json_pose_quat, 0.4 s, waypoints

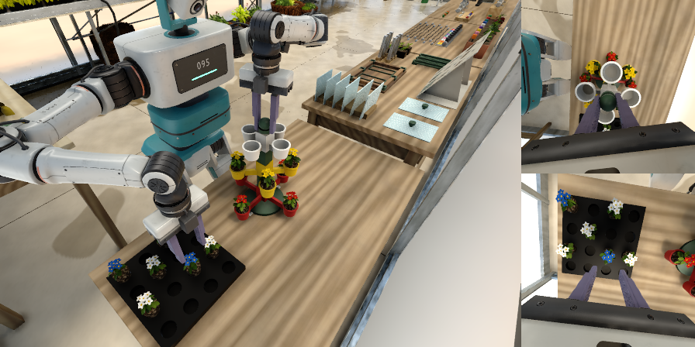R 440 -349 168, 0 0 -100, 1 100 0, 53. L 390 -1 325, 0 0 -100, 96 28 0, 36. Base. Camera 787 -501 749, -46 56 -69, 77 64 0
{"right": {"position": [0.440, -0.349, 0.168], "rotation": [0.001, 0.004, 1.000, 0.002], "gripper": 0.053}, "left": {"position": [0.390, -0.001, 0.325], "rotation": [0.001, -0.602, -0.799, 0.001], "gripper": 0.036}, "base": [0.000, 0.000, 0.000]}

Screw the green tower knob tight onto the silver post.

{"right": {"position": [0.440, -0.349, 0.169]}, "left": {"position": [0.390, 0.000, 0.325], "rotation": [0.002, -0.600, -0.800, 0.001], "gripper": 0.051}}
